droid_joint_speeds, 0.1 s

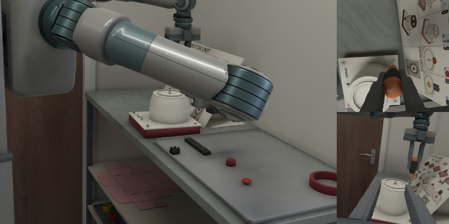R joints 63 67 -90 115 5 30 -122, 520 -138 198, 19 98 -5, 98 -19 0, 50. L joints 101 25 -101 87 99 -84 -40, 665 110 199, 1 0 -100, 98 -18 1, 29. Torso joints 767. Base. Camera -430 -1273 554, 58 76 -28, 81 -59 5

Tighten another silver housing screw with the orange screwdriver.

[0.00, 0.00, 0.00, 0.00, 0.00, 0.00, 0.00, 0.61, -0.04, 0.02, 0.07, 0.03, -0.04, -0.04, -1.97, 0.86, -0.001, 0.000, 0.000, 0.00]
